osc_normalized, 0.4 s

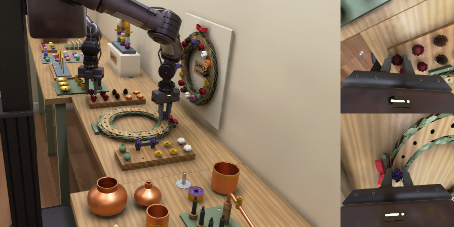R 463 -12 38, 0 0 -100, -99 -16 0, 23. L 212 301 54, 0 0 -100, 90 -44 0, 27. Base. Camera -73 -1307 664, 37 84 -40, 93 -37 7

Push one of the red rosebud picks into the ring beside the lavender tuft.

[-0.002, -0.003, 0.021, 0.000, 0.000, 0.000, 0.35, 0.110, -0.171, 0.339, -0.007, 0.000, -0.061, 1.00, 0.000, 0.000, 0.000]
